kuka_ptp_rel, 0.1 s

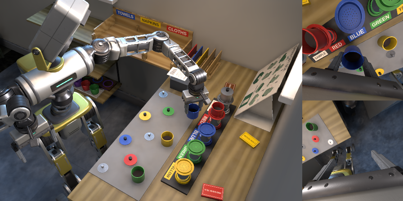R joints 118 64 -83 129 -59 106 -109, 287 -227 349, 0 0 -100, 0 -100 0, 110. L joints 67 72 -70 88 83 -88 -13, 436 443 140, 0 0 -100, -47 -88 1, 57. Torso joints 463. Base. Camera 994 -350 1209, -50 47 -73, 69 72 -2

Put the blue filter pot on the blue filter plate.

R: PTP_REL {A1 0.19, A2 -0.08, A3 0.12, A4 -0.23, A5 0.24, A6 0.22, A7 -0.02}
L: PTP_REL {A1 3.70, A2 -3.84, A3 -1.46, A4 -4.94, A5 -0.20, A6 -1.78, A7 -1.06}
L: GRIP(50.9)
SET_torso({t1 -1.8})
